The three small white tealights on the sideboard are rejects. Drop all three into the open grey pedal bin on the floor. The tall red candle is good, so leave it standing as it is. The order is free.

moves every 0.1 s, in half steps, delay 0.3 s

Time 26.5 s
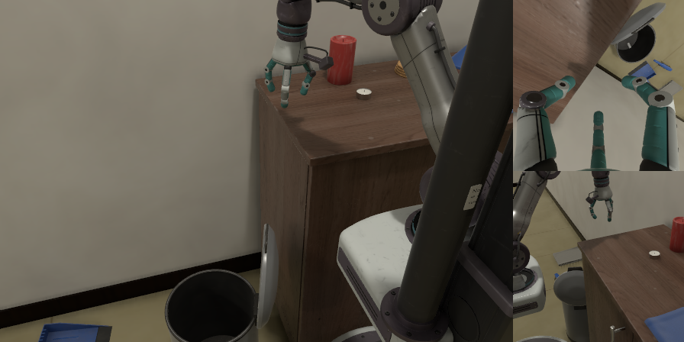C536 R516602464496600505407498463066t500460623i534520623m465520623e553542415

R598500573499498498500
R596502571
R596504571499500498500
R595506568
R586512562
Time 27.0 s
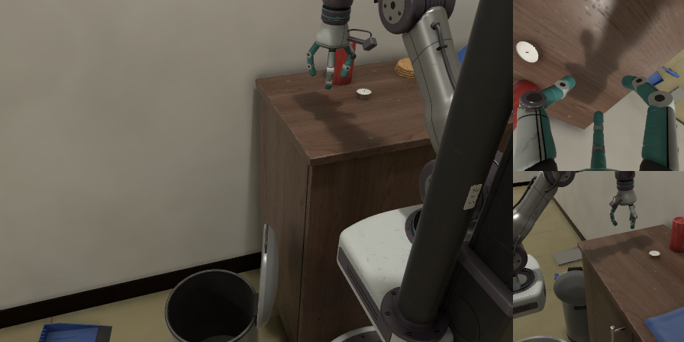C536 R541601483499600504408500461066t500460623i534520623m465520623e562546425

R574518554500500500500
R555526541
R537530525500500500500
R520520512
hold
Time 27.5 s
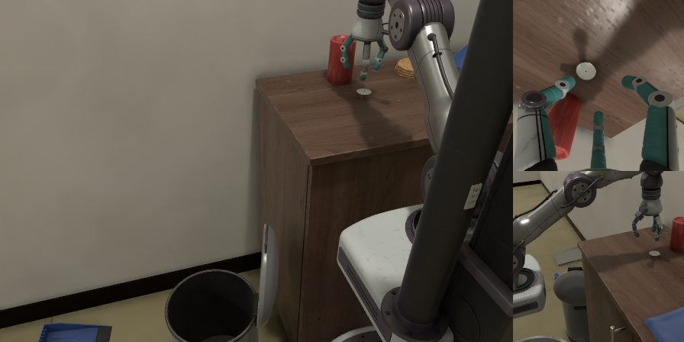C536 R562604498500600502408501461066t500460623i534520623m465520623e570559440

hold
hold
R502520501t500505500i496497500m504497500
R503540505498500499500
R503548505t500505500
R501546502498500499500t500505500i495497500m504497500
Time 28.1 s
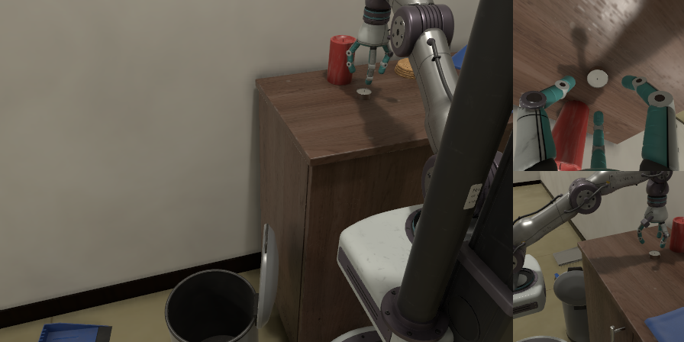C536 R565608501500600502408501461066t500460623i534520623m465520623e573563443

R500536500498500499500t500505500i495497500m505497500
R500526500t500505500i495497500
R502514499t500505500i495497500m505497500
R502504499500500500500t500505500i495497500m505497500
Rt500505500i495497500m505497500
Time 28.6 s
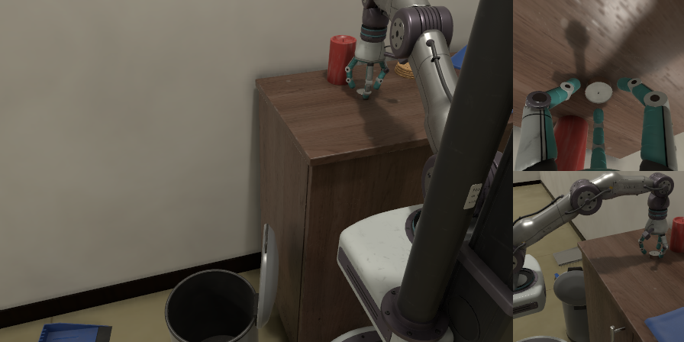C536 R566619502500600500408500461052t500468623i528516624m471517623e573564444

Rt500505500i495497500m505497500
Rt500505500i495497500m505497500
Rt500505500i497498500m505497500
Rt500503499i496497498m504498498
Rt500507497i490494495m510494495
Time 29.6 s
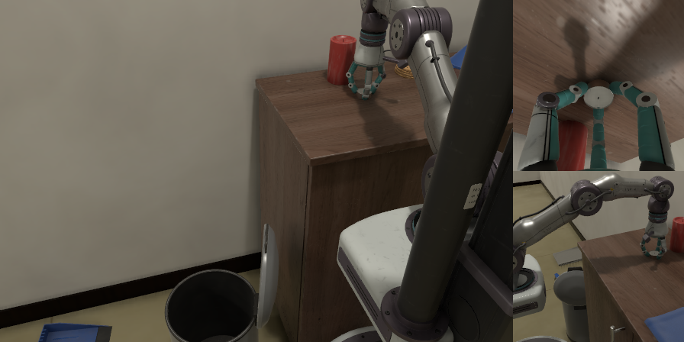C536 R566621502500600500408500461033t500478623i520511623m479512623e573565444

R503498497
hold
R502498499
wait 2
R501482498
R497464495
R487448486
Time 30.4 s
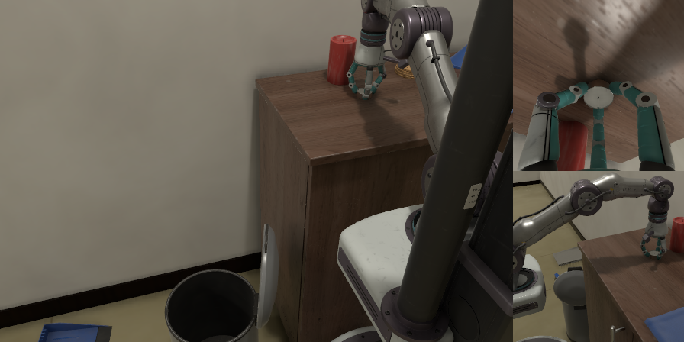C536 R566621502500600500408500461033t500478623i520511623m479512623e573564444

R475438478
R455440462
R436448448502500501500
R422464438
R415478432502502501500
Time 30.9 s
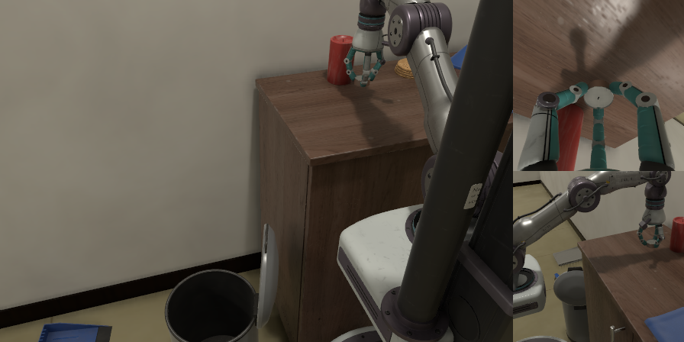C536 R562610499500600500408500461033t500478623i520511623m479512623e571562443

R411490431
R412496429501502502500
R411500431
R411500431501502502500
R411504431503502503500
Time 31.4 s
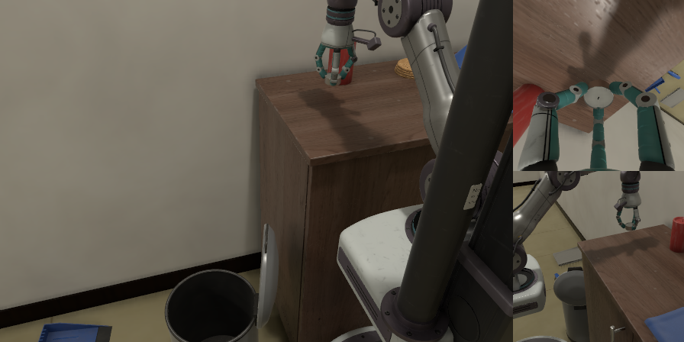C536 R540603482499600502408500462033t500478623i520511623m479512623e563549429

R411508431503502505500
R411516431
R411524433501502504500
R413532434503502505500
R417540435502502507500
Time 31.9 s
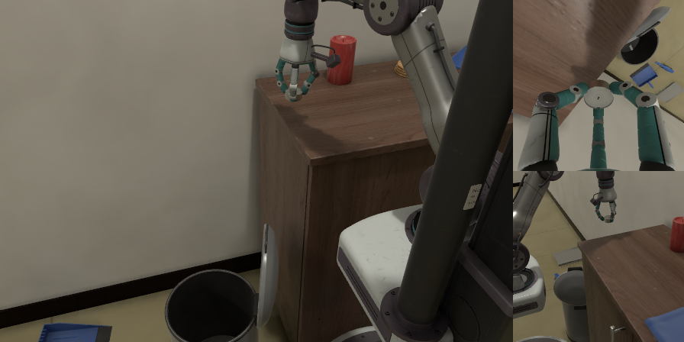C536 R516604464497600505407499464033t500478623i520511623m479512623e554543417

R420550438
R423560441500502506500
R428570446500502506500
R433576450500502506500
R440584454500502506500
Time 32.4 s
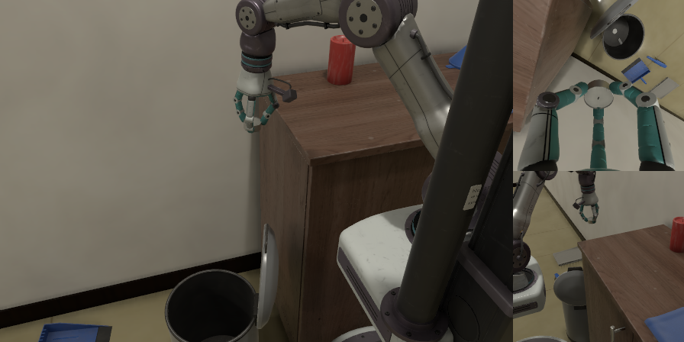C536 R494615448493600506406495465033t500478623i520511623m479512623e544545411

R446590458500502506500
R453596462500502506500
R457600467500502506500
R463604471500502506500
R466606474500502506500
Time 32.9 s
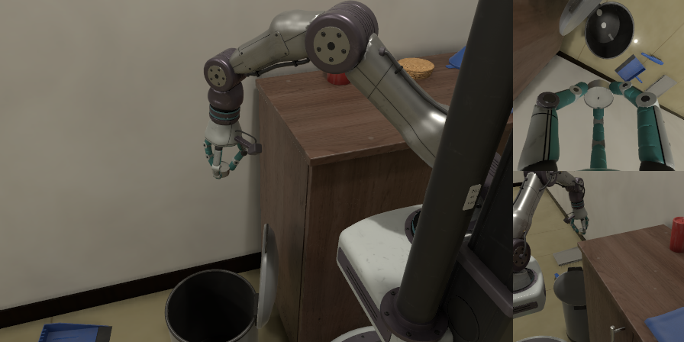C536 R478636436489599506406491467033t500478623i520511623m479512623e532553408

R472608480500502506500i485493493
R476610483
R481610486501502504500
R483612487501502504500
R486612490501502504500i485493493
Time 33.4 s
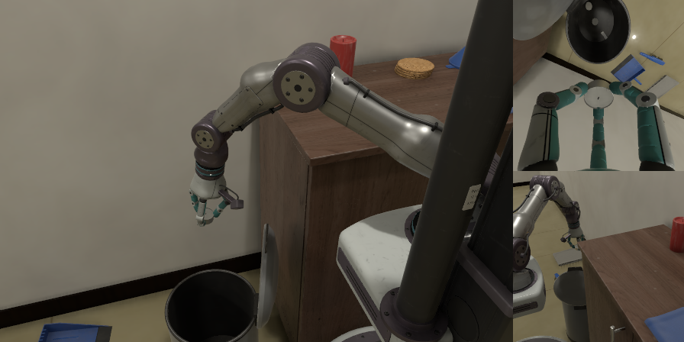C536 R469664429485599507406488469033t500478623i520511623m479512623e520569408

R490614493501502504500i485493493
R493614494i485493493
R495610495501500504500i485493493
R499600498i485493493
R500588500i485493493
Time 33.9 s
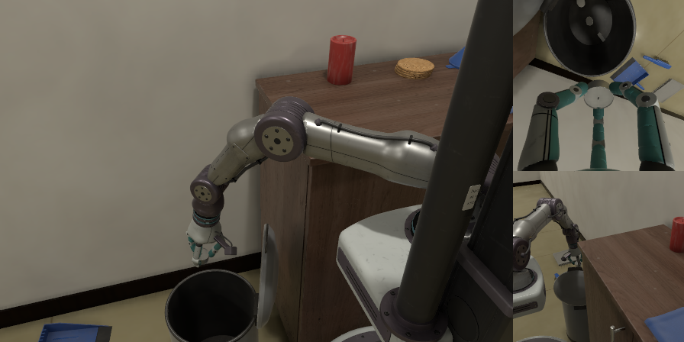C536 R464693426483598507406485470032t500478623i520511623m479512623e512592408

R502570501i485493493
R502552501i485493493
R502528501i485493493
Ri485493493
Ri485493493
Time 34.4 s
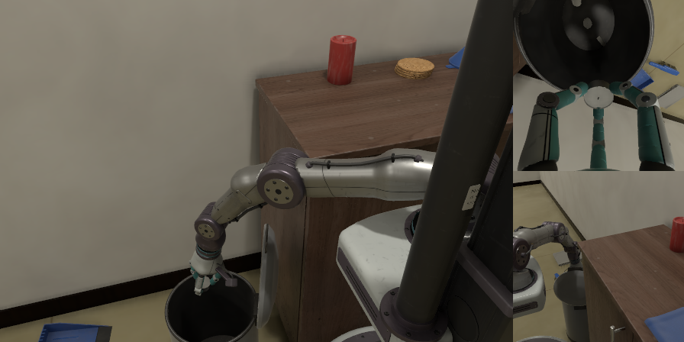C536 R464716425482598507406485470032t500478623i520511623m479512623e512618407

Ri485493493
Ri485493493
Ri485493493
R501498502i485493493
Ri485493493
Ri485493493
Ri485493493
Ri485493494
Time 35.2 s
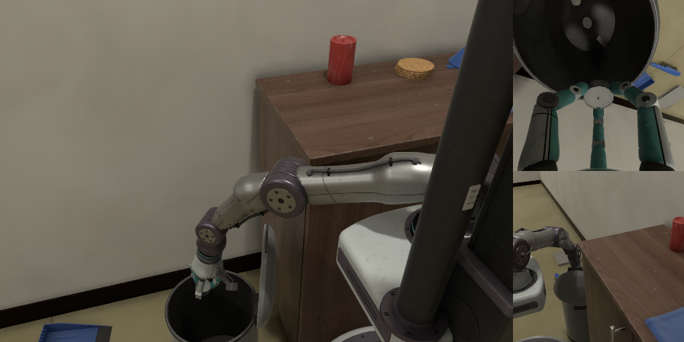C536 R463718425481598507406484470032t500478623i520511623m479512623e514623406

Ri485493494
Rt500506498i492497497m508496497
Rt500499500i499500500m501500500
R502496501t500498500i502501500m498501500
R502494501t500496500i503502500m497502500
R502486501t500490500i509505500m491505500
R504474501t500478500i519511500m481511500
R504458501t500469500i527516500m473515500
R504444501499500498500t500465500i529516500m471517500
R504428499497500495500t500476500i521512499m479512499
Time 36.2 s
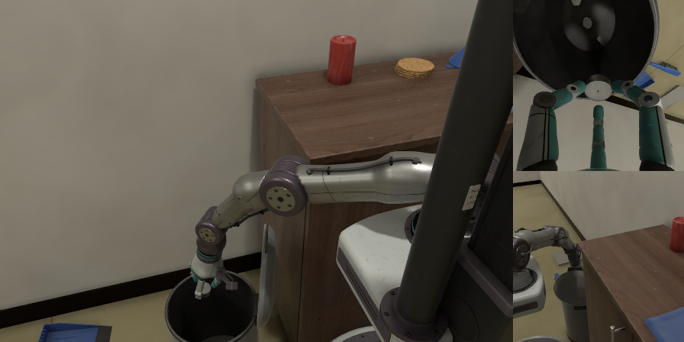C536 R463717425481598507406484470042t500473623i523514623m475514623e513621407

R504412499496500493500t500488499i513507498
R507402498496500491500t500496499i506503499
R511398497495500488500
R516396496496500486500
R518396495496500486500
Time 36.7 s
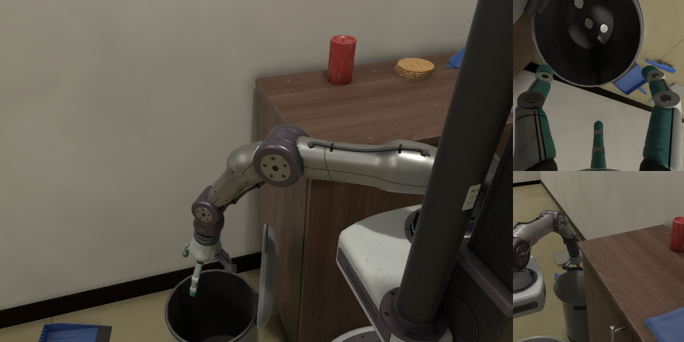C536 R464701425484598506406486470119t500432624i557533624m442533624e511603408

R523398492495500488500
R526400491495500488500
R528408489495500488500
R528422489
R527436491497500495500
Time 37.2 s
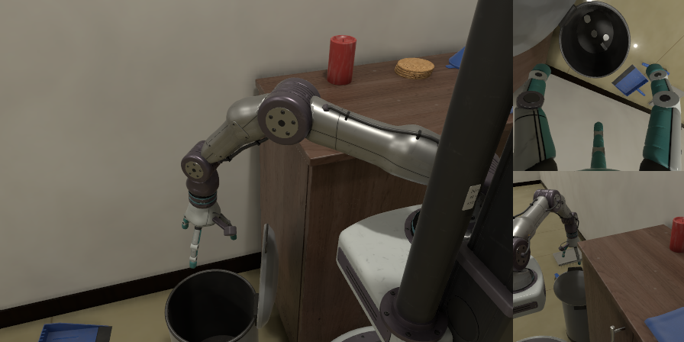C536 R468674424494600503405495471119t500431623i560534623m441534623e514581407

R523452492
R516468494
hold
R504496499
hold
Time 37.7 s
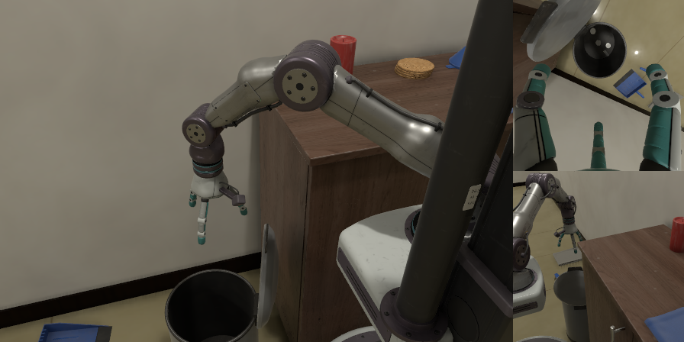C536 R474655422499600500404499471119t500431623i560534623m441534623e520566404

hold
hold
hold
hold
hold
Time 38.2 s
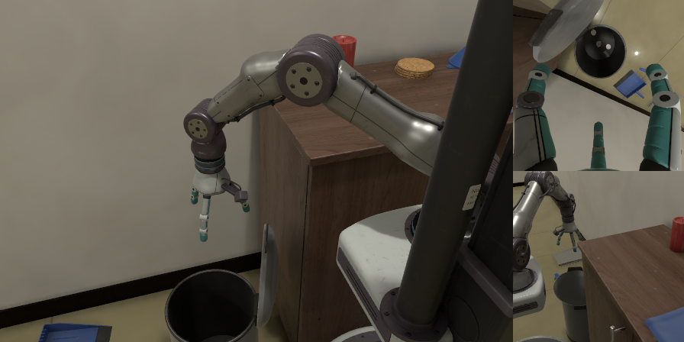C536 R475653421500600500404500471119t500431623i560534623m441534623e521564404

hold
hold
hold
hold
hold
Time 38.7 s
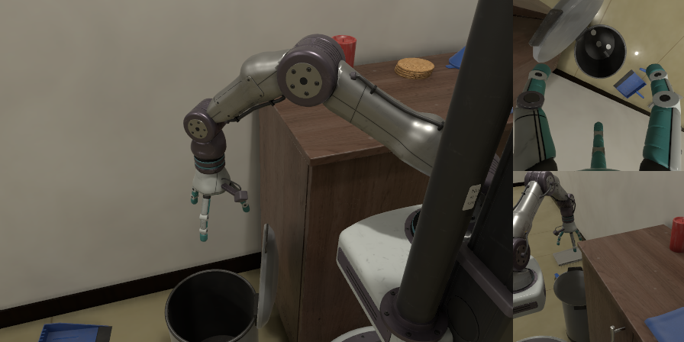C536 R475653421500600500404500471119t500431623i560534623m441534623e521564404

done
